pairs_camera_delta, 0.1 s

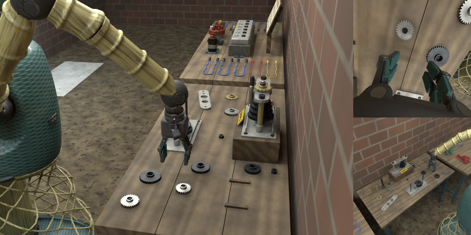R -5 131 1318, 1 89 46, -98 -9 20, 67. Base. Camera 784, -3 -90 -44

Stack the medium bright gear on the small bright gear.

position x=+17 y=+30 z=-40 rotation rx=-0.3 ry=+0.1 rz=+0.0 | base forward=+0 left=+0 turn_left=+0.0
